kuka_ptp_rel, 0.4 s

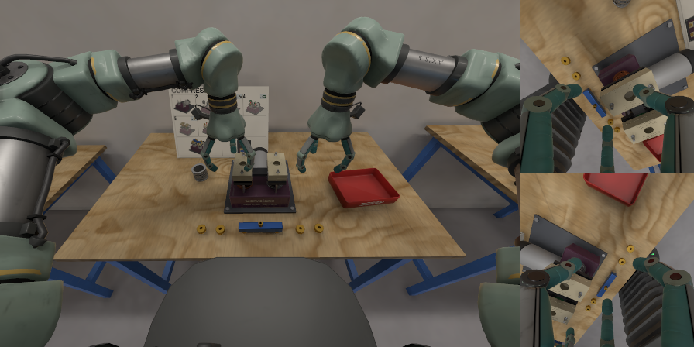R joints 108 36 -88 106 -114 121 31, 454 -152 224, 0 0 -100, -100 -1 0, 84, tips 0 -50 147, 43 25 146, -43 25 146. L joints 107 24 -90 98 -113 117 36, 473 80 210, -1 0 -100, 100 0 -1, 84, tips 0 50 146, 43 -25 147, -43 -25 146. Torso joints 292. Base. Head 0 45. Camera 107 0 529, 70 0 -71, 0 -100 0

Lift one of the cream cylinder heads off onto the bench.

R: PTP_REL {A1 -1.57, A2 0.28, A3 -0.43, A4 -0.23, A5 -0.92, A6 -1.53, A7 0.06}
R: GRIP(84.4)
L: PTP_REL {A1 -2.10, A2 -3.72, A3 -1.78, A4 -7.61, A5 -0.87, A6 -2.27, A7 -3.15}
L: GRIP(84.3)
